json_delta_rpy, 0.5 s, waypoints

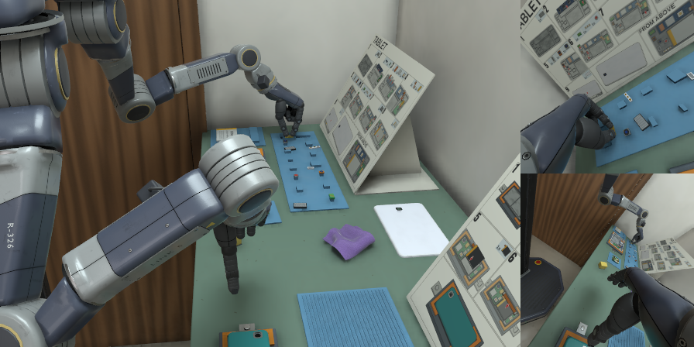R 319 -184 115, 0 9 -100, 3 100 9, 96, tips 15 -12 123, 21 106 124, 4 106 125, -13 107 122, -28 104 102. L 486 499 31, 0 0 -100, -99 -11 0, 0, tips 14 -37 125, 16 -55 126, 6 -44 67, -10 -40 59, -21 -40 54. Base. Camera 324 -816 559, 5 90 -44, 100 -7 -3

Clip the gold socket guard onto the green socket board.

{"right": {"position": {"x": -0.3, "y": 0.3, "z": 0.2}, "rotation": {"roll": 0.1, "pitch": -0.1, "yaw": 0.0}, "thumb": {"thumb_x": -0.1, "thumb_y": 0.3, "thumb_z": 0.1}, "index": {"index_x": 0.0, "index_y": -0.1, "index_z": 0.0}, "middle": {"middle_x": 0.0, "middle_y": 0.0, "middle_z": -0.1}, "ring": {"ring_x": 0.0, "ring_y": -0.1, "ring_z": 0.0}}, "left": {"position": {"x": -33.7, "y": -59.7, "z": 22.6}, "rotation": {"roll": 0.0, "pitch": 0.0, "yaw": -0.1}, "thumb": {"thumb_x": 2.5, "thumb_y": -19.5, "thumb_z": -7.1}, "index": {"index_x": 3.1, "index_y": 18.3, "index_z": -7.4}, "middle": {"middle_x": 0.0, "middle_y": -1.1, "middle_z": -3.6}, "ring": {"ring_x": -1.0, "ring_y": -1.7, "ring_z": -3.5}, "little": {"little_x": -0.1, "little_y": -1.3, "little_z": -2.5}}, "base": {"forward": -0.1, "left": 0.2, "turn_left": 0.0}}
